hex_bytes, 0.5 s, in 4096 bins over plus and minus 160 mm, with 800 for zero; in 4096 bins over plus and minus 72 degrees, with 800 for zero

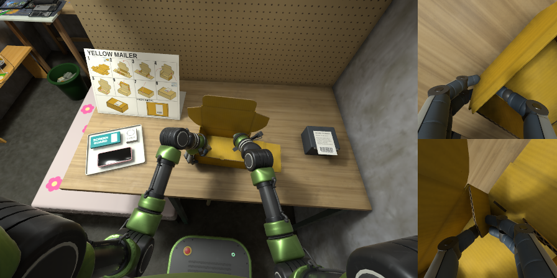R 141 796 453, 7 88 47, 57 35 -75, 0, tips 0 -8 145, 12 4 144, -12 9 147. L -43 799 390, 3 100 2, 88 -4 48, 20, tips 0 18 143, 12 -20 145, -12 -17 144. Base. Camera 829, 0 86 52, 100 0 0

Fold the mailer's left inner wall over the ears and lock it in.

800800800800800800FFF8008008008008008008008008008017DC7FD800800800FF88007AB7DA80082C7FA8008397F7800800800
